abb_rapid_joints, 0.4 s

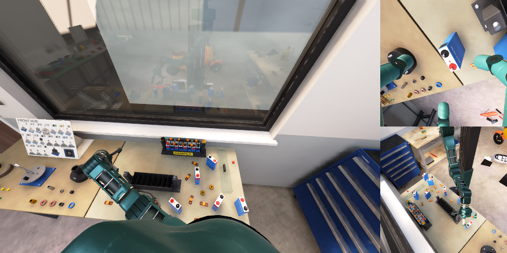R joints -90 36 72 -19 -59 -135, 93 617 1059, -14 31 -94, -61 -78 -17, 94, tips 0 -56 153, 48 28 152, -48 28 152. Torso joints 835. Base. Head 34 46. Camera 97 46 1731, 57 39 -72, 56 -83 0
MoveAbsJ [-89.8,36.2,72.4,-19.2,-59.4,-134.9], vmax, fine, tool0;
g_MoveTo 94.4;
Set_thumb [0.0,-55.7,152.6];
Set_index [48.0,27.7,152.3];
Set_middle [-48.0,27.7,152.3];
Set_torso [834.6];
Set_base [0.0,0.0,0.0];
Set_head [34.3,45.9];

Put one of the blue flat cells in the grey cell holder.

MoveAbsJ [-90.6,35.6,69.6,-20.6,-56.5,-132.8], vmax, fine, tool0;
g_MoveTo 94.7;
Set_thumb [0.0,-55.9,151.8];
Set_index [48.8,27.8,152.6];
Set_middle [-48.8,27.8,152.6];
